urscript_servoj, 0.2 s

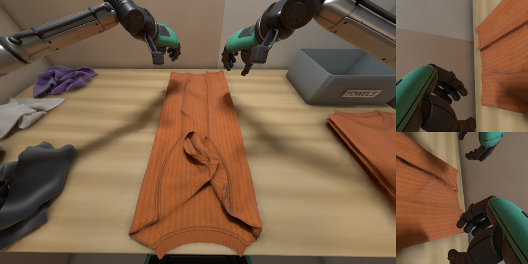R joints 103 48 -70 104 66 -66 -2, 638 -124 140, 38 -21 -90, 61 79 7, 36, tips 15 21 124, 21 72 125, 4 72 125, -12 73 122, -28 75 109. L joints 110 37 -83 85 62 -54 -9, 730 117 131, 51 29 -81, -58 81 -7, 36, tips 15 -21 125, 21 -72 125, 4 -72 125, -12 -73 121, -27 -75 109. Torso joints 124. Base. Head 0 34. Camera 213 0 347, 62 0 -78, 0 -100 0
servoj([1.7957, 0.8317, -1.2274, 1.8138, 1.1589, -1.1520, -0.0360]) # right
rq_move(159) # right
set_thumb([0.015, 0.021, 0.124]) # right
set_index([0.021, 0.072, 0.125]) # right
set_middle([0.004, 0.072, 0.125]) # right
set_ring([-0.012, 0.073, 0.122]) # right
set_little([-0.028, 0.075, 0.109]) # right
servoj([1.9145, 0.6502, -1.4483, 1.4906, 1.0832, -0.9415, -0.1624]) # left
rq_move(159) # left
set_thumb([0.015, -0.021, 0.125]) # left
set_index([0.021, -0.072, 0.125]) # left
set_middle([0.004, -0.072, 0.125]) # left
set_ring([-0.012, -0.073, 0.121]) # left
set_little([-0.027, -0.075, 0.109]) # left
set_torso([0.124])
set_base([0.000, 0.000, 0.0000])
set_head([0.0002, 0.6018])

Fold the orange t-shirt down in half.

servoj([1.7944, 0.8011, -1.2295, 1.7547, 1.1631, -1.1337, -0.0879]) # right
servoj([1.9086, 0.6316, -1.4456, 1.4479, 1.1000, -0.9254, -0.1989]) # left
rq_move(158) # left
set_base([0.000, 0.000, 0.0001])
set_head([0.0031, 0.6008])
